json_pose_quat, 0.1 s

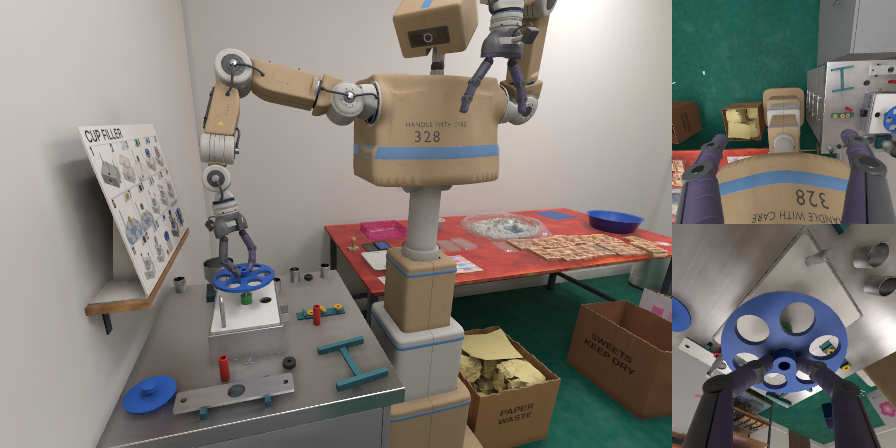R 137 -584 1046, 17 18 -97, -68 73 2, 21, tips 0 -19 146, 0 19 146. L 283 -16 1440, 0 0 -100, 0 -100 0, 126, tips 0 75 146, 0 -74 147. Base. Camera 941 -549 1409, -92 24 -30, 25 97 0
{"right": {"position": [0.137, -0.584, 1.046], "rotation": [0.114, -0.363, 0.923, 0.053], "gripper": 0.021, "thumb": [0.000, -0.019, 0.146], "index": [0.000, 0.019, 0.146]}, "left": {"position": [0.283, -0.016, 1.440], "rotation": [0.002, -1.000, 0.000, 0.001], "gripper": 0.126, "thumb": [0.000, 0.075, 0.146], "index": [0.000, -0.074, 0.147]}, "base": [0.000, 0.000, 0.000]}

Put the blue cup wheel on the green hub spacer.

{"right": {"position": [0.137, -0.583, 1.035], "rotation": [0.114, -0.363, 0.923, 0.052], "gripper": 0.006, "thumb": [0.000, -0.009, 0.142], "index": [0.000, 0.004, 0.141]}, "left": {"position": [0.283, -0.015, 1.440]}}
